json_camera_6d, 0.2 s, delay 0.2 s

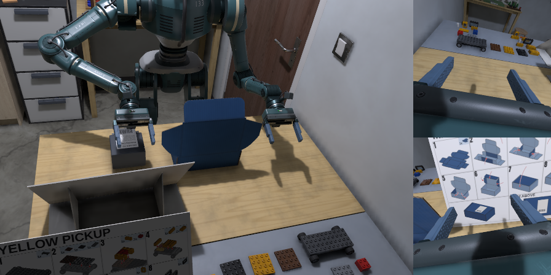R -232 15 1096, 25 86 -45, -92 7 -39, 100. L 284 6 1193, 17 86 -47, -97 6 -23, 100. Base. Camera 926, 12 -74 -66
{"right": {"position": [-0.232, 0.015, 1.096], "rotation": [0.303, -0.508, -0.806, -0.919, 0.069, -0.388], "gripper": 0.100}, "left": {"position": [0.284, 0.006, 1.193], "rotation": [0.174, -0.499, -0.849, -0.970, 0.060, -0.234], "gripper": 0.100}, "base": [0.000, 0.000, 0.000]}

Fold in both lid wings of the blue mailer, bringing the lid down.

{"right": {"position": [-0.205, 0.051, 1.056], "rotation": [0.224, -0.501, -0.836, -0.940, 0.115, -0.320], "gripper": 0.100}, "left": {"position": [0.283, 0.006, 1.193], "rotation": [0.175, -0.499, -0.849, -0.970, 0.059, -0.234], "gripper": 0.100}, "base": [0.000, 0.000, 0.000]}
